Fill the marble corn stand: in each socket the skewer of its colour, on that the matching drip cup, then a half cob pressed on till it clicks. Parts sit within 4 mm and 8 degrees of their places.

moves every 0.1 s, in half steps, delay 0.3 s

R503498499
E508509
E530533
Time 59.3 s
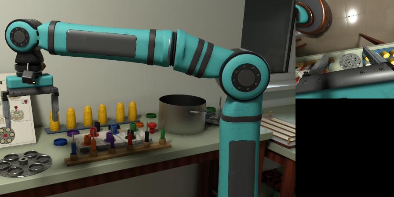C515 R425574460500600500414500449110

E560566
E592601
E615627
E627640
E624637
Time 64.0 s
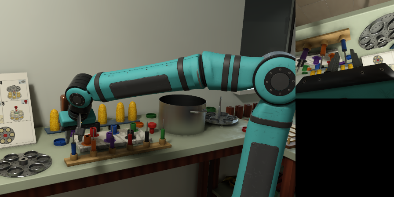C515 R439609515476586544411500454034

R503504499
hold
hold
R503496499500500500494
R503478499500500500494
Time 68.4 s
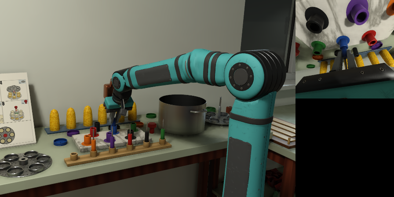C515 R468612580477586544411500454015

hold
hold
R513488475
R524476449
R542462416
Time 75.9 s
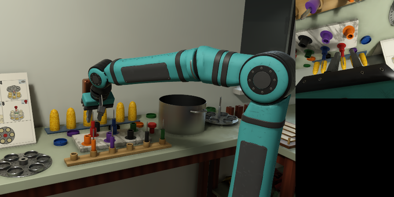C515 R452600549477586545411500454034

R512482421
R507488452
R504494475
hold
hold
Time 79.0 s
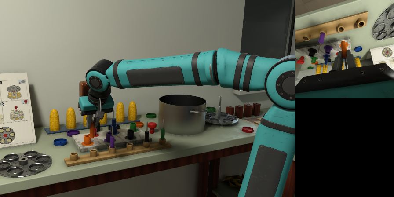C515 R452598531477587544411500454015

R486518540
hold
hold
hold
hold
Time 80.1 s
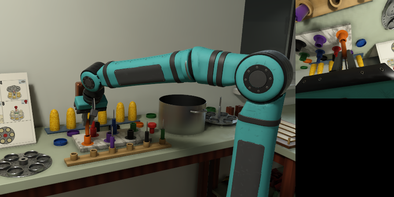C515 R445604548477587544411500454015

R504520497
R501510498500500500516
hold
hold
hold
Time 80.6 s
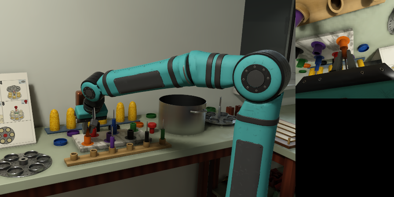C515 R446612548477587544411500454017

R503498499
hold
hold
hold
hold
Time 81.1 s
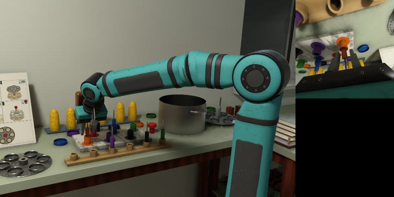C515 R445613547477587544411500454031

R514476487
R529454475
R557432455
R583426444
R602430438
R611438438500500500503
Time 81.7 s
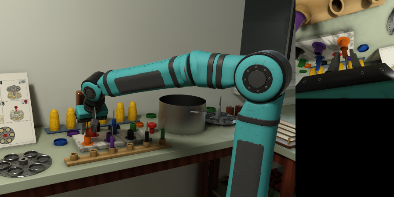C515 R447610546477587544411500454031

R600454446
R579466458
R550480474
R525490486
hold
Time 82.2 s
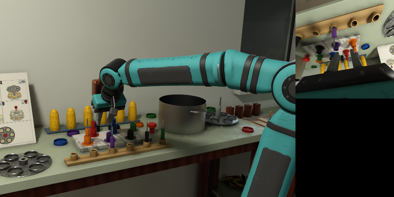C515 R465597535477586545411500454034

hold
hold
R501514498
R501532498
R501558498
R501574498
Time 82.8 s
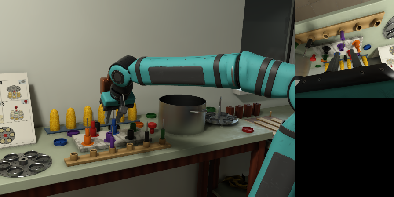C515 R471595532477587544411500454034

R501578498
R501572498
R501556498
R501540498
R503522499
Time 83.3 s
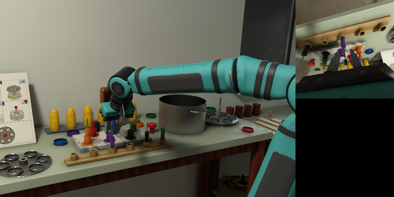C515 R471606532477587544411500454034

R503512499500500500476
hold
R501502498
hold
R501496498
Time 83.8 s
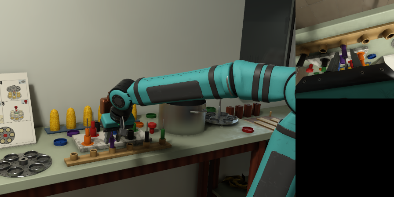C515 R471614532477587544411500454030

R501478498500500500494
R500456500
R501420503
R498400512
R492412545
R484442582
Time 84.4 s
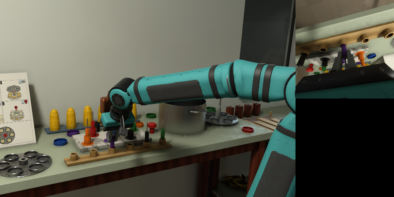C515 R471612532477587544411500454015

R478476611
R476498619
R481514601502500501500
R486520574
R494518542
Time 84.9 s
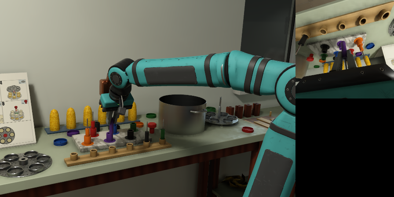C515 R469598542477587544411500454015

hold
hold
hold
hold
R501512498
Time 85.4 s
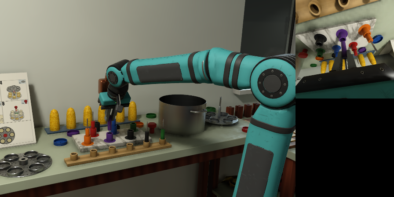C515 R466601557477587544411500454015

R501526498
R501544498
R503552499
R503548499
R503536499
R501522498
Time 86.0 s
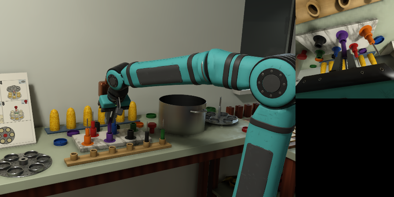C515 R466605557477586544411500454015

R501510498500500500516
hold
hold
hold
hold
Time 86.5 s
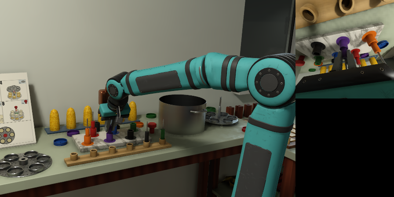C515 R466612557477587544411500454021

hold
R507478490
R513456480
R528428467
R541410460
R563408461
R584420465500500500503
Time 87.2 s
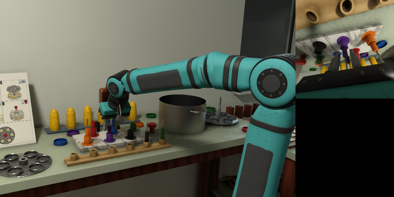C515 R467609555477587544411500454031

R605444476
R618466485
R624486493
R619498497
R600506498
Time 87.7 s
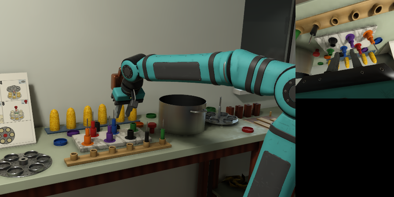C515 R481594549477586544411500454034

R575512499
R544510498
hold
R507502499
hold
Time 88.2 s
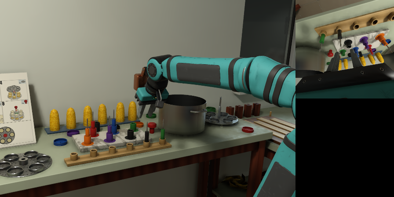C515 R502594549476586544411500454034

hold
hold
R501514498
R501532498
R501558498
R501574498
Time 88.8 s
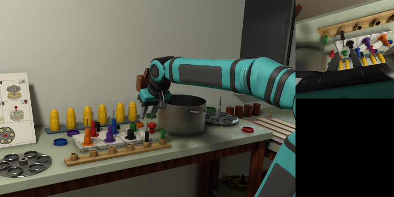C515 R503595549477587544411500454034

R501578498
R501572498
R501556498
R501540498
R501522498
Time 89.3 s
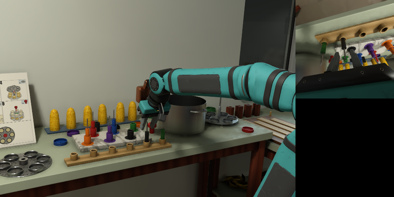C515 R503607549477587544411500454034

R501510498500500500476
R501504498
hold
hold
R501496498
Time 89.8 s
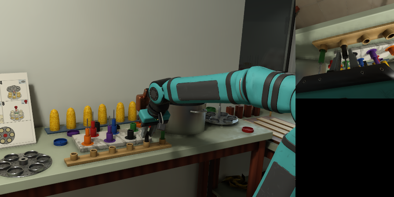C515 R503614549477587544411500454015

R501482498500500500494
R499460497
R497428501
R492410507
R470420532
R446448555
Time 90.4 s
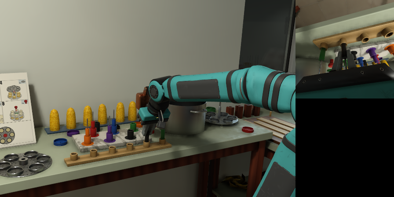C515 R503611549477587544411500454015

R428478577
R422498584
R433506571
R450510553
R471506530
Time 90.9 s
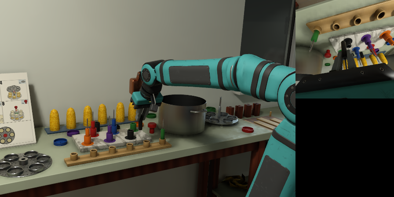C515 R495600557477587544411500454015

hold
hold
hold
hold
R501514498
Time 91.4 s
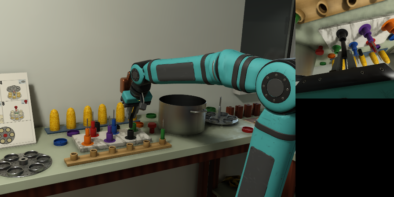C515 R486601566477587544411500454015

R501528498
R501544498
R501550498
R501546498
R501536498
R501522498
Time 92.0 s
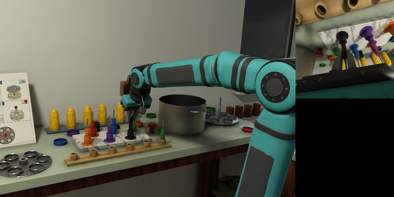C515 R486606566477587544411500454015

R501510498500500500516
hold
hold
hold
hold
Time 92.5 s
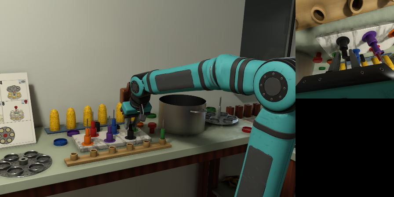C515 R486612566477587545411500454031

hold
R508476489
R517450477
R535418464
R553402455
R579408458
R603424464500500500503
R624454475
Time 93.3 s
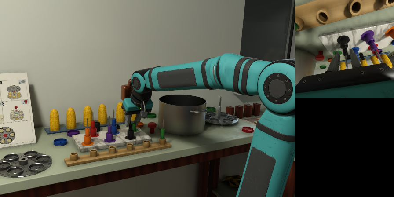C515 R488607564477587544411500454031

R630478485
R613500492
R586510496
R551510498
R526506498
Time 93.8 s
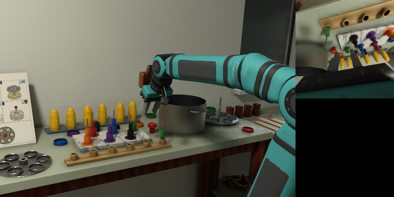C515 R508593557477587544411500453034

hold
hold
hold
R501516498
R501534498
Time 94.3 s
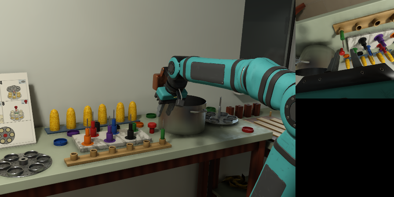C515 R519595557477587544411500454034

R501558498
R501574498
R501578498
R501572498
R501556498
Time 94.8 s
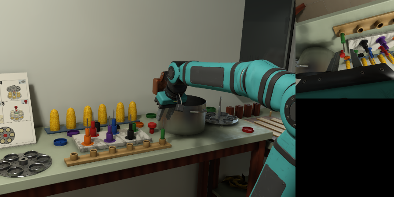C515 R519601557477587544411500454034

R501540498
R501524498
R501512498500500500476
hold
hold
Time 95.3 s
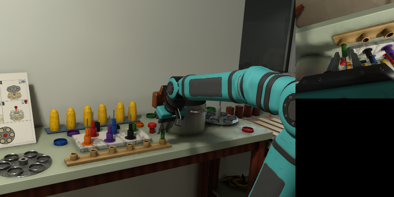C515 R519614557477587544411500454034

hold
R501496498
R501480498500500500494
R501458498
R499424502
R492404507
R470412532
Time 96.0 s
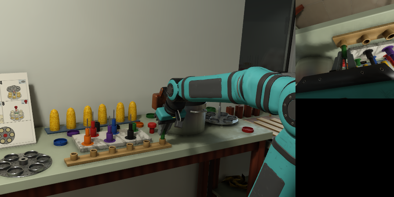C515 R519614557477587544411500454015

R445436557
R424466580
R414484590
R411494593
R411498593
